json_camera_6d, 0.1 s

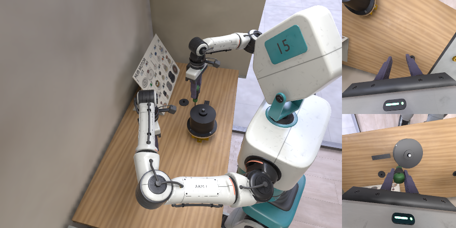R 119 -101 1164, 4 66 75, -50 66 -56, 32. L -70 121 996, 4 66 75, 26 72 -64, 50. Base. Camera 1052, -4 -66 -75
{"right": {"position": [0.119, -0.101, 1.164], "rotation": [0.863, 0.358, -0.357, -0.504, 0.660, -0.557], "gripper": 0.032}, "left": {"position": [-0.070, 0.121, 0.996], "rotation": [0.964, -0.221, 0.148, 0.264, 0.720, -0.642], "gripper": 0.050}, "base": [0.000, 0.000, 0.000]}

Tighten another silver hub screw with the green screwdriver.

{"right": {"position": [0.118, -0.101, 1.164], "rotation": [0.873, 0.346, -0.344, -0.486, 0.669, -0.563], "gripper": 0.000}, "left": {"position": [-0.070, 0.121, 0.996], "rotation": [0.964, -0.221, 0.148, 0.264, 0.719, -0.643], "gripper": 0.050}, "base": [0.000, 0.000, 0.000]}
